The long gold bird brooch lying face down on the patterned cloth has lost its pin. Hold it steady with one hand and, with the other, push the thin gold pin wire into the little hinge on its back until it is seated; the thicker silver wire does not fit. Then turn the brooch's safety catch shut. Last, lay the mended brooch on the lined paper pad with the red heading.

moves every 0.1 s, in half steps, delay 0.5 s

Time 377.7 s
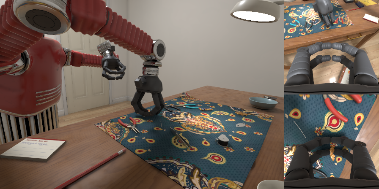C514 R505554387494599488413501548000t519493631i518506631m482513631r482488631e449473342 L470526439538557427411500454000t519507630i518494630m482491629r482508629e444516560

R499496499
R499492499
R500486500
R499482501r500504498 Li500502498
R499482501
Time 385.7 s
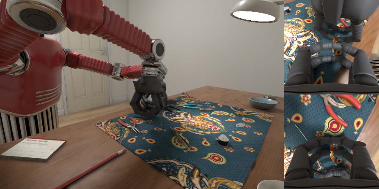C514 R504554384494599488413501548000t519492630i518505630m482512631r482489631e448474340 L512551399485559420402500518000t519506631i518495632m482494628r482505627e463527503

hold
Rr500499500
hold
hold
L499492501
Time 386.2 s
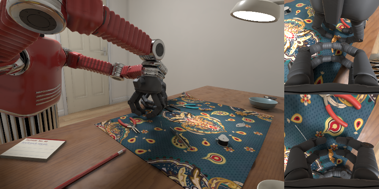C514 R504554384494599488413501548022t519481631i518519630m482519631r482481631e448474340 L512551399485559420402500518000t519506631i518495632m482494628r482505627e463527503

L499484504
R499488501 L499470513501498499500
R499478501 L499462521503496500500
R503476508504498499500 L499466533506488500500
R506484514508496497500 L499478541507482499500
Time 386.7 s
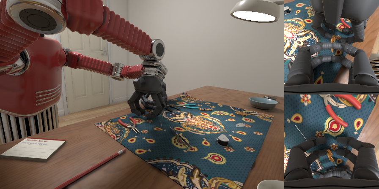C514 R504554384494599488413501548022t519481631i518519630m482519631r482480631e448474340 L512551399485559420402500518000t519506631i518495632m482494628r482505627e463527504

R508492520511496494500 L499482547508480500500t500493496i500509494m500502499r500498499
R510498524511496494500 L499484547508480500500t500497498i500503497m500497501r500503502
R511500525513494493500 L499484544510480499500t500498498e496474552
R511500525513494493500 L499486541508482500500i500503497
R508500520511496494500 L500486531506486500500
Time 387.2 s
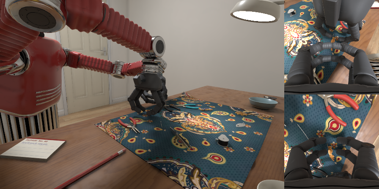C514 R505551385494599490412500548022t519481631i518519630m482519631r482480631e447473340 L512544404490561422401500512000t519506631i518495632m482494628r482505627e464523512

R506500514508496494500 L497492520506492500500t500498498
R503498508 L499496510503496500500i500503498
hold
Lt500499499
R500498500
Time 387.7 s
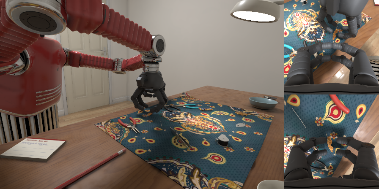C514 R508551392500600500410500544022t519481631i518519630m482519631r482480631e447475339 L512541416504567426400500495000t519506631i518494631m482491629r482508629e462518524

hold
L499496501
hold
hold
hold
Li500502498
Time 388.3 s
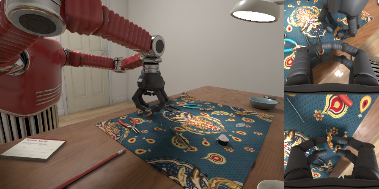C514 R509551393502600503409500542022t519481631i518519630m482519631r482480631e447475338 L512541418506568427400500492000t519507630i518494631m482491629r482508629e462518525

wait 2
Lt500499501i500501501m500501503r500499502
Lt500486504i500499510m500500512r500503512
Lt500470506i500498519m500498521r500499521
Lt500460499i500493521m500497522r500499521
Lt500465491i500501513m500502514r500498513
Lt500474486i500508504
Lt500487490i500515500r500499501
Lt498491492i500510500m500504499r500498500
Lt494500497i500522491m500507492r500496493
Lt489511501i500522476m500508475r500495476
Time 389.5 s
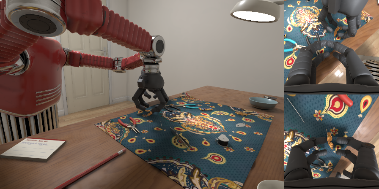C514 R509551393502600503409500542022t519481631i518519630m482519631r482480631e447475338 L513541418506568427400500492000t519482642i518474654m482485653r482511653e462518526

Lt485522503i500516459m500500460r500501460
Lt487522504i500511460m500495460r500503463
Lt495514502i500502473m500495476r500501476
Lt497505500r500501491
Lt498500499i500499496m500497497r500503497
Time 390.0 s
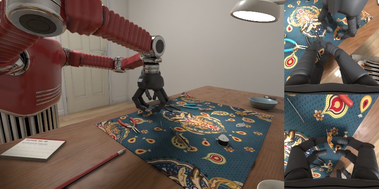C514 R509551393502600503409500542022t519481631i518519630m482519631r482480631e447475338 L512541418506568427400500492000t516480642i518473655m482494652r482507652e462518526

Lt499499500i500501496m500498497r500503497
R497496500500498500500 Lr500502497
R499498501500496500500 Lt500500501i500502498
R500498500500494500500 L497498497t500500501
R501498501499492501500 L499500496t499500501
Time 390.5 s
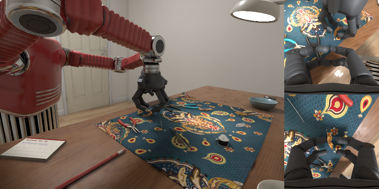C514 R509551393502600503409500542022t519481631i518519630m482519631r482480631e447475338 L512541418506568427400500492001t502502645i518485613m482491611r482508612e462518526

R501498501499490501500 L497502492i500501499
R501500501500490500500 L499504490
R500500500500490500500 L497506489503500500500
R500498500499492499500 L497506489t500499500i500501500
R499498501497492500500 L497504489
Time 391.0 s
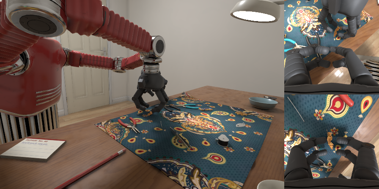C514 R509551393502600503408500539022t519481631i518519630m482519631r482480631e448476339 L512541417506568427400500492000t501501646i518487609m482489608r482511608e462518525

R499498501499490501500 L497506489i500501500
R500502500 L499506487
R500506500 L499506487
R499508501 L496506487
R499510501 L497506489
